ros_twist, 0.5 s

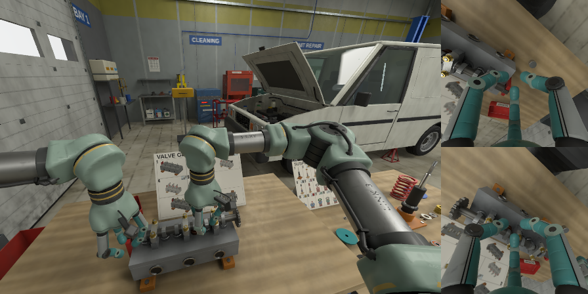R 455 -99 1074, 0 -1 -100, 0 100 -1, 24, tips 0 -20 147, 17 10 146, -17 10 146. L 455 101 1075, 0 0 -100, -87 50 0, 24, tips 0 20 147, 17 -10 147, -17 -10 147. Base. Head -19 23. Camera 117 -29 1458, 87 -30 -40, -32 -95 0

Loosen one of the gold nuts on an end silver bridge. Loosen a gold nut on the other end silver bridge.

right_twist: {linear: {x: -0.001, y: -0.002, z: 0.000}, angular: {x: 0.00, y: 0.00, z: 0.00}}
right_gripper: {position: 0.024}
right_thumb: {thumb_x: 0.000, thumb_y: 0.000, thumb_z: 0.000}
right_index: {index_x: 0.000, index_y: 0.000, index_z: 0.000}
right_middle: {middle_x: 0.000, middle_y: 0.000, middle_z: 0.000}
left_twist: {linear: {x: 0.000, y: -0.002, z: 0.001}, angular: {x: 0.00, y: 0.00, z: 0.00}}
left_gripper: {position: 0.024}
left_thumb: {thumb_x: 0.000, thumb_y: 0.000, thumb_z: 0.000}
left_index: {index_x: 0.000, index_y: 0.000, index_z: 0.000}
left_middle: {middle_x: 0.000, middle_y: 0.000, middle_z: 0.000}
cmd_vel: {linear: {x: 0.122, y: -0.020}, angular: {z: -0.122}}
head: {pan: 0.00, tilt: 0.00}
